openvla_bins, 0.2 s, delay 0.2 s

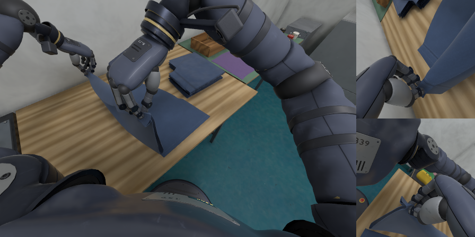R -80 -16 269, -13 65 75, -72 46 -52, 0, tips 14 39 124, 21 52 126, 3 49 126, -13 47 122, -28 49 109. L -385 -202 530, -31 50 81, -71 44 -55, 0, tips 18 -38 124, 22 -55 126, 6 -52 127, -12 -47 122, -28 -49 109. Base. Head 12 56. Camera 488, 0 -56 -83

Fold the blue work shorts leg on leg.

128 128 128 128 128 128 0 128 128 128 128 128 128 128 128 128 128 128 128 128 128 128 128 128 128 128 128 128 0 128 128 128 128 128 128 128 128 128 128 128 128 128 128 128 128 128 128 128 128
